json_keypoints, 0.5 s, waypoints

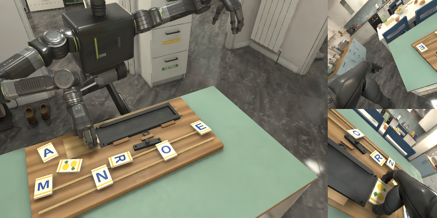R 439 -286 889, 0 -3 -100, 99 -17 1, 71, tips 15 4 124, 24 90 125, 6 90 126, -10 43 56, -22 42 50. L 448 377 1151, 0 0 -100, -100 0 0, 96, tips 15 12 123, 21 -106 124, 4 -106 125, -13 -107 122, -28 -104 102. Base. Camera 1032 -425 1532, -57 47 -67, 62 78 2
{"right": {"points": [439.2, -282.4, 1008.8, 394.5, -277.9, 888.6, 484.2, -293.5, 889.1], "thumb": [15.3, 4.1, 124.4], "index": [23.5, 90.1, 125.2], "middle": [5.9, 90.2, 125.6], "ring": [-10.3, 42.9, 55.6], "little": [-22.1, 42.0, 50.5]}, "left": {"points": [448.4, 377.1, 1271.4, 390.2, 376.9, 1151.5, 506.2, 376.9, 1151.3], "thumb": [15.0, 12.0, 123.1], "index": [21.1, -105.7, 124.2], "middle": [4.0, -106.2, 125.3], "ring": [-12.5, -106.9, 121.5], "little": [-28.1, -104.4, 102.2]}, "base": [0.0, 0.0, 0.000]}

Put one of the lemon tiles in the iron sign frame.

{"right": {"points": [441.3, -270.3, 1002.9, 404.2, -266.0, 882.7, 479.1, -280.3, 883.2], "thumb": [15.5, 12.3, 124.6], "index": [23.4, 86.9, 126.0], "middle": [5.9, 86.4, 125.3], "ring": [-10.1, 42.3, 55.8], "little": [-21.4, 41.2, 50.9]}, "left": {"points": [448.7, 377.4, 1271.2, 390.6, 377.2, 1151.3, 506.6, 377.2, 1151.2]}, "base": [-0.2, -0.3, 0.000]}
